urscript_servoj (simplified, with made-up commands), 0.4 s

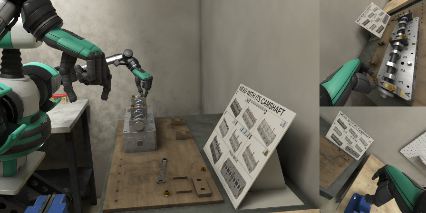R joints 110 87 -45 120 -81 107 -147, 348 -346 1215, 0 0 -100, 100 1 0, 30, tips 15 16 125, 15 78 126, 6 44 74, -10 40 66, -22 39 59. L joints 94 89 -75 69 121 -81 -61, 458 563 1009, 3 -3 -100, -74 67 -5, 3, tips 14 -34 125, 16 -58 125, 6 -45 62, -10 -42 56, -22 -41 51. Torso joints 222. Base. Camera 461 -945 1341, 5 97 -26, 100 -6 -5
right: servoj([1.9155, 1.5262, -0.7885, 2.1023, -1.4141, 1.8629, -2.5579])
right: rq_move(175)
right: set_thumb([0.015, 0.016, 0.125])
right: set_index([0.015, 0.078, 0.126])
right: set_middle([0.006, 0.044, 0.074])
right: set_ring([-0.010, 0.040, 0.066])
right: set_little([-0.022, 0.039, 0.059])
left: servoj([1.6490, 1.5459, -1.3035, 1.2060, 2.1049, -1.4129, -1.0699])
left: rq_move(248)
left: set_thumb([0.014, -0.034, 0.125])
left: set_index([0.016, -0.058, 0.125])
left: set_middle([0.006, -0.045, 0.062])
left: set_ring([-0.010, -0.042, 0.056])
left: set_little([-0.022, -0.041, 0.051])
set_torso([0.222])
set_base([0.000, 0.000, 0.0000])

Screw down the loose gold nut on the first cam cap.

right: servoj([1.9187, 1.5217, -0.7857, 2.0994, -1.4143, 1.8684, -2.5567])
right: rq_move(174)
right: set_little([-0.021, 0.039, 0.060])
left: servoj([1.6094, 1.7801, -1.2991, 1.7063, 1.5727, -1.0383, 0.0700])
left: rq_move(242)
left: set_thumb([0.016, -0.033, 0.124])
left: set_index([0.016, -0.060, 0.125])
left: set_middle([0.006, -0.044, 0.062])
left: set_ring([-0.010, -0.043, 0.056])
left: set_little([-0.021, -0.041, 0.051])
set_torso([0.221])
set_base([0.000, 0.000, -0.0004])
